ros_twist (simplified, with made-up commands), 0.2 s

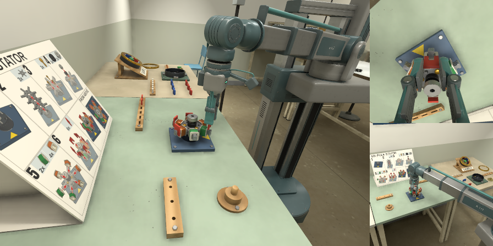R 373 -631 949, -1 0 -100, 86 -50 0, 23. Camera 885 -799 1204, -87 16 -47, 14 99 7

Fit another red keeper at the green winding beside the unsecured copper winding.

twist: {linear: {x: 0.000, y: 0.000, z: -0.021}, angular: {x: 0.00, y: 0.00, z: 0.00}}
gripper: {position: 0.000}
